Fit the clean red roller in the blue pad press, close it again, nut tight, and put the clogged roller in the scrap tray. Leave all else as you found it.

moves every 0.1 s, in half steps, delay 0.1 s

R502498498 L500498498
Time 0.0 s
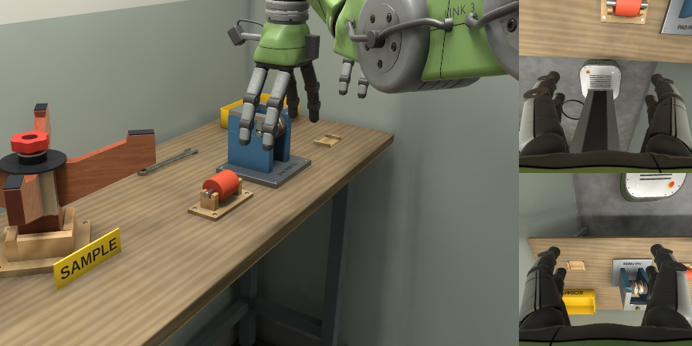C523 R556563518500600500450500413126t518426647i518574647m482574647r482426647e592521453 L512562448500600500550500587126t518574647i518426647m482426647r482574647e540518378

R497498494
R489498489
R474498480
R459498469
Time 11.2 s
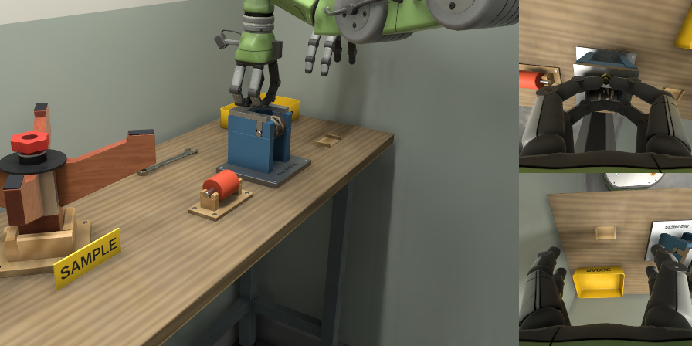C523 R544563560500600500448500415126t518426647i518574647m482574647r482426647e604523517 L503577520500600500541500591007t518512630i518488631m482494629r482506629e545521456

L502500502500466500500
L502500504502450500500t500493496i500511494m500508495r500492495
L503500508500434500500
L499500510500412500500t500491495i500512493m500510494r500490494
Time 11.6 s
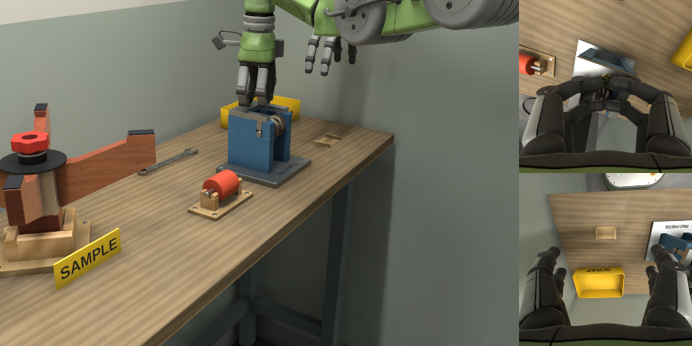C523 R544563560500600500448500415126t518426647i518574647m482574647r482426647e604523517 L503577522500600500511500599007t518512631i518489631m482494629r482506629e545522457

L497500512500392500500i500513492
L493500511500384500500t500490494i500514491m500511493r500489493
L491500509502384500500
L486500505502384500500t500489493i500515491m500513492r500487492
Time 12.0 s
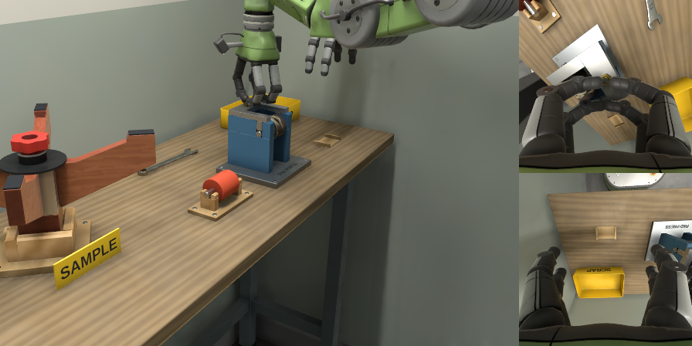C523 R544563560500600500448500415126t518426647i518574647m482574647r482426647e604523517 L502577525500600500437500578007t518512631i518489631m482494629r482506629e543524461

L486500501500384500500i500516490
L484502497500382500500t500488493i500517490m500514491r500486491
L483502493502382500500
L485502489502382500500t500487491i500518488m500516489r500485489
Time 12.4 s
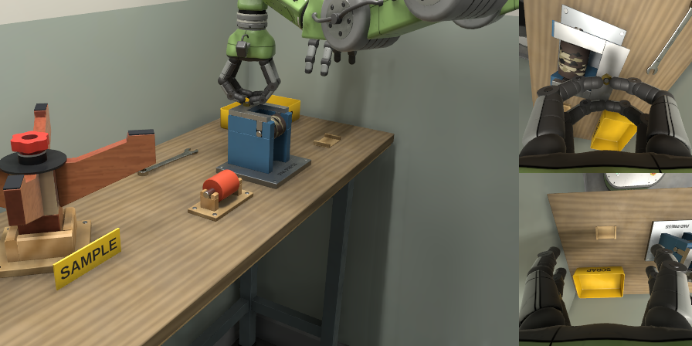C523 R544563560500600500448500415126t518426647i518574647m482574647r482426647e604523516 L498577527500600500400500502007t518512631i518489631m482494629r482506629e541526463

L487502485500382500500
L488502483500384500500t500486490i500519487m500517488r500483488
L492502479500384500500
L496502476502384500500t500485490i500521486m500518487r500482487
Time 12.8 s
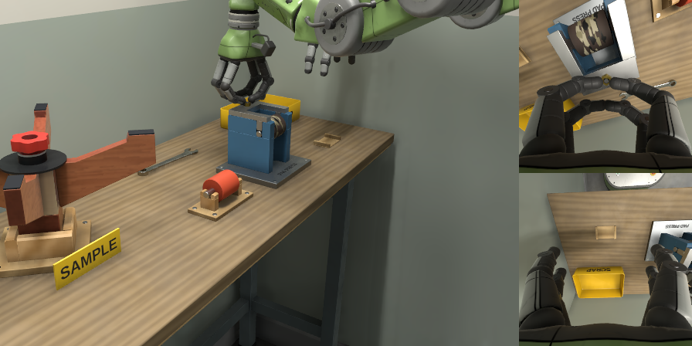C523 R544563560500600500448500415126t518426647i518574647m482574647r482426647e604523516 L495577526499600500434499425007t518512631i518489631m482494629r482506629e539528463

L500502476502384500500
L504502476500384498500t501484489i500522484m500519486r500481486
L508502475500384498500i500523483m500520485r500480485
L512502479500384500500
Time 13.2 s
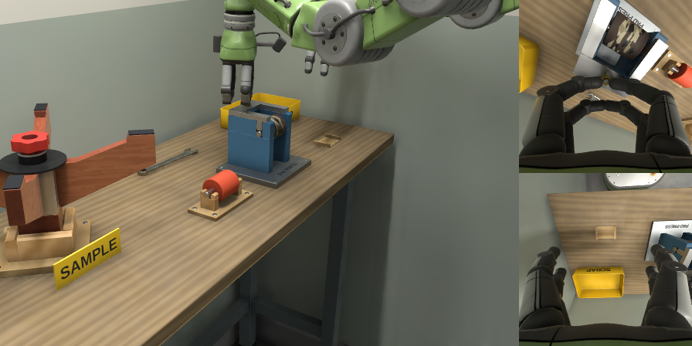C523 R544563560500600500448500415126t518426647i518574647m482574647r482426647e604523516 L493577522500600500515500401007t518511631i518488631m482494629r482506629e539531460

L514502481500384500500t500484488i500525481m500521484r500479484
L519502484500384500500i500526481m500522483r500478483
L519502486500392500500t499483487i500527480
L513502493500432500500i500527479m500523482r500477482
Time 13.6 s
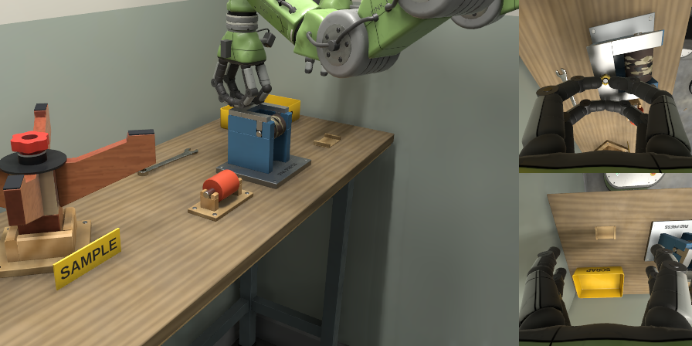C523 R544563559500600500448500415126t518426647i518574647m482574647r482426647e604523516 L496577518499600500586501448007t519511631i518488631m482494629r482506629e541535458

L508502495
Lt501482486i500529477m500524480r500476480
hold
Lt500485490i500524484m500519486r500481486
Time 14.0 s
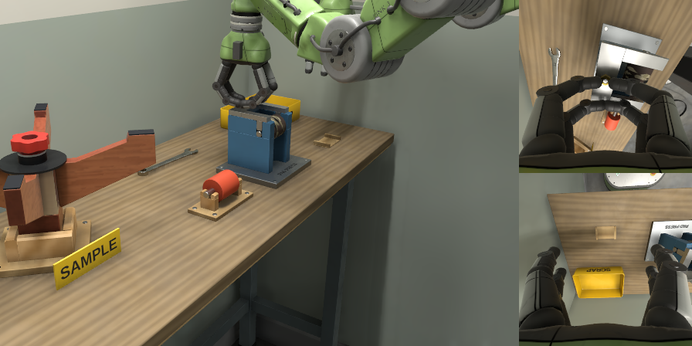C523 R544563560500600500448500415126t518426647i518574647m482574647r482426647e604523516 L497577518499600500594501467007t519511630i518488631m482495629r482505629e541535458

Lt499494496i500509495m500507496r500493496
Lt498500500i500500501m500499500r500501500
L504502498500504498500t499502500i500499500m500498500r500502500
L502502498500506498500t500503500i500498500m500498500r500502500
